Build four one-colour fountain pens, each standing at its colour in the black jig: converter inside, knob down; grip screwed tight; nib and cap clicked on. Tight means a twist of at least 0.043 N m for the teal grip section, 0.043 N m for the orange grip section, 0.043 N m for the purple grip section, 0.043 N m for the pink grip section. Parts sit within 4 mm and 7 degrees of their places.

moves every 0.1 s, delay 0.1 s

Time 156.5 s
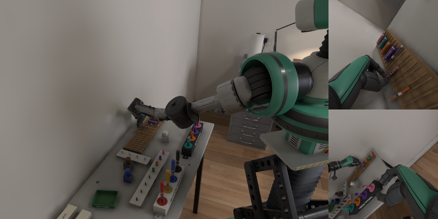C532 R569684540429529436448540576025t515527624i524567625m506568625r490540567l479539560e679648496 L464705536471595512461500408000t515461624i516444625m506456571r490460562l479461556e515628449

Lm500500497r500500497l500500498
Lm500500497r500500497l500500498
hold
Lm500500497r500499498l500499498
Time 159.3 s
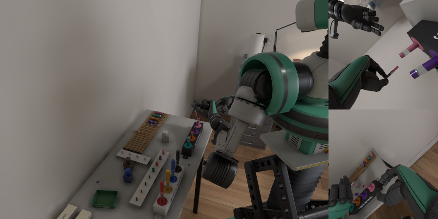C532 R569683540429529436448540576025t515527624i524567625m506568625r490540567l479539560e679648496 L540668526418485556443502418000t515461624i516444625m507455563r490458556l478458551e543650399

L515508499506502512500
L507505500503501506500
L502502500
hold
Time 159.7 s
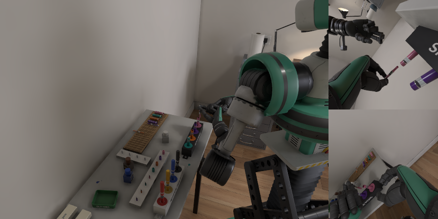C532 R569683540429529436448540576025t515527624i524567625m506568625r490540567l479539560e679648496 L545670525423469556441500419000t515461624i516444625m507455563r490458556l478458551e543652403

hold
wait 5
L499499500501500501500
L498499500503500502500
L498500501504500503500
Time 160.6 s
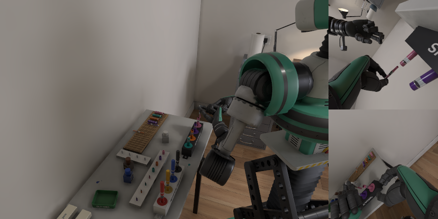C532 R569684540429529436448540576025t515527624i524567625m506568625r490540567l479539560e679648496 L545670525423468556441500419000t515461624i516444625m507455563r490458556l478458551e542652404

L498500501505500503500
hold
L499500501502500501500
hold
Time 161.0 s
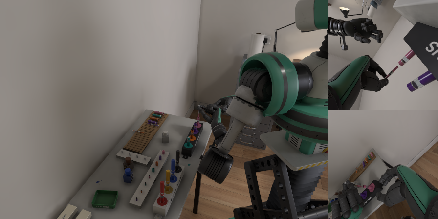C532 R569684540429529436448540576025t515527624i524567625m506568625r490540567l479539560e679648496 L544670525424462554441503419000t515461624i516444625m507455563r490458556l478458551e541652406

hold
hold
L501500499501500501500
L501501499502500502500
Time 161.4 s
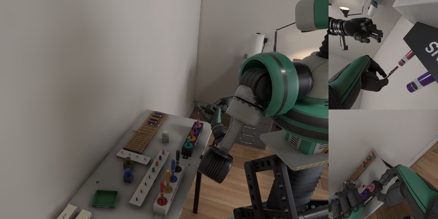C532 R569684540429529436448540576025t515527624i524567625m506568625r490540567l479539560e679648496 L544670526425462553441504419000t515461624i516444625m507455563r490458556l478458551e541652406

L501503499504500503500
L500505499505500503500
L500508499
L500509500502500501500
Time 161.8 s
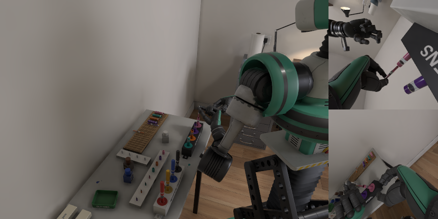C532 R569684540429529436448540576025t515527624i524567625m506568625r490540567l479539560e679648496 L545671525426456551441506420000t515461624i516444625m507455563r490458556l478458551e542653408

L500511500t503488496r500499500
L500512500
L501511500
L500509500
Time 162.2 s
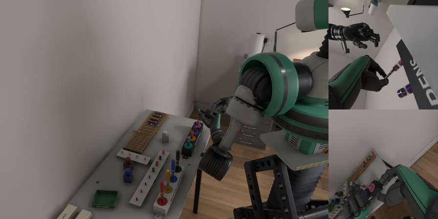C532 R569684540429529436448540576025t515527624i524567625m506568625r490540567l479539560e679648496 L545676525426455551441507420000t516461624i516444625m507455563r490457556l478458551e543654411

L500506500
L500504500
hold
hold
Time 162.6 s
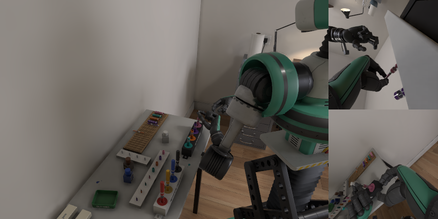C532 R569684540429529436448540576025t515527624i524567625m506568625r490540567l479539560e679648496 L545678525426455551441507420000t516461624i516444625m507455563r490457556l478458551e543654412

hold
L500503500
L500508500
L500514500
L500517499
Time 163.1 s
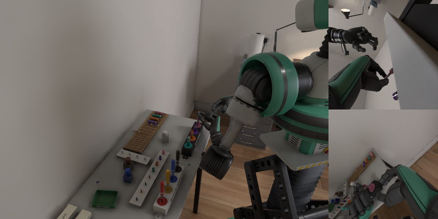C532 R569684540429529436448540576025t515527624i524567625m506568625r490540567l479539560e679648496 L545680525426455551441507420000t516461624i516444625m507455563r490457556l478458551e544655413

L500515499
L500511500
hold
hold
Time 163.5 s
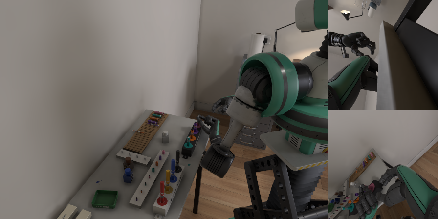C532 R569684540429529436448540576025t515527624i524567625m506568625r490540567l479539560e679648496 L545686525426455551441507420000t516461624i516444625m507455563r490457556l478458551e546656416

hold
Lt501494498i501506498
Lt499500500i500501500
Lt500501500i500499500
Lt501502500i500499500
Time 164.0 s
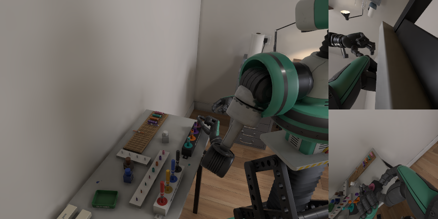C532 R569684540429529436448540576025t515527624i524567625m506568625r490540567l479539560e679648496 L545686525426455551441507420000t515461624i516443626m507455563r490457556l478458551e546656416

Lt501502500i500498500
Lt501503500i500498500
Lt500506500i499495499m500502503r500502503l500502503
Li499495499m500501503r500503504
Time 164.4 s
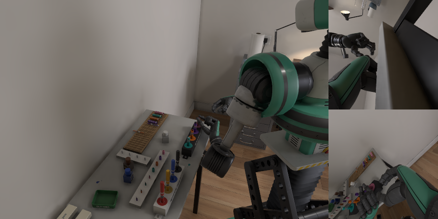C532 R569684540429529436448540576025t515527624i524567625m506568625r490540567l479539560e679648496 L545686525426455551441507420001t515464625i516441626m507455563r490457556l478458551e546656416

Lm500501508r500502507l501502506
Li500499500l500500504
Li500501500r500500504l500500502
Lm500500502r500500502l500500502
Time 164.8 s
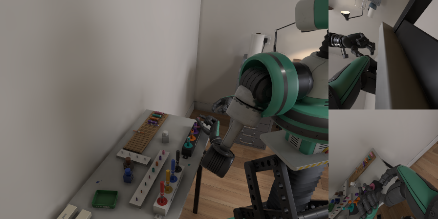C532 R569684540429529436448540576025t515527624i524567625m506568625r490540567l479539560e679648496 L545686525426455551441507420008t515469624i515436625m507457570r490460563l478460556e546656416

L500499500m500500502r500500502
L500497500r500500502
L498491499498500497500m499500502l501500501
L495482499496499493500
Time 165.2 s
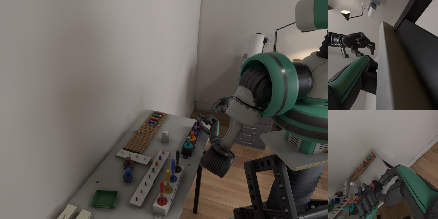C532 R569684540429529436448540576025t515527624i524567625m506568625r490540567l479539560e679648496 L545685525426456551441507420007t515469624i515437625m507457573r490460566l478460558e546656416

L491474499493498488500l500500501
L488469500490498482500l500501501e497490469
L485468500488499478500
L481470500488499477500
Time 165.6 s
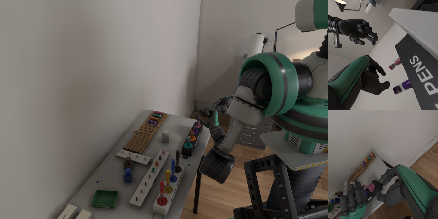C532 R569684540429529436448540576025t515527624i524567625m506568625r490540567l479539560e679648496 L540676525418478553444508417007t515469624i515437625m506457574r490460566l478461559e543653406

L478474500488498477500
L476478501488498478500
L474482501489499479500e479489497
L470486502488499478500e451477506
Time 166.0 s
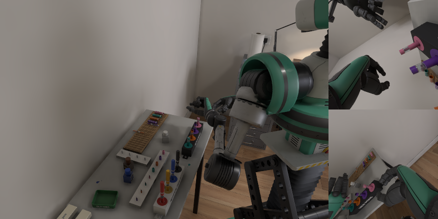C532 R569683540429529436448540576025t515527624i524567625m506568625r490540567l479539560e679648496 L531667525416514552449509414007t515469624i515437625m506457574r490460566l479461560e545650397

L464491502487498476500e440467511
L460496502486498476500
L456501501486498476500
L452506501486498476500
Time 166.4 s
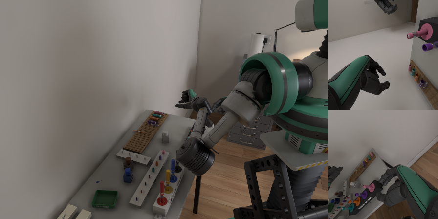C532 R569684540429529436449540576025t515527624i524567625m506568625r490540567l479539560e679648496 L515665527424548544453508412007t515469624i515437625m506457574r490460566l479461560e524638401

L449511501487498476500
L447515501488498477500
L447518499489498479500
L446521497490497482500
